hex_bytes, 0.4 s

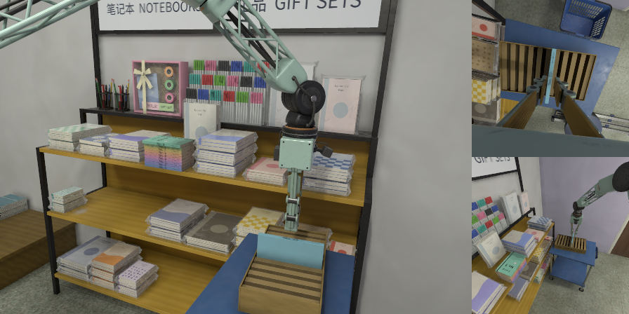R 170 398 838, 0 100 0, -29 0 -96, 21. Base. Camera 590, 1 26 97, 100 -4 0

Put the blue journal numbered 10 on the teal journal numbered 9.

7FF7FB8D0800800800E1E800800800
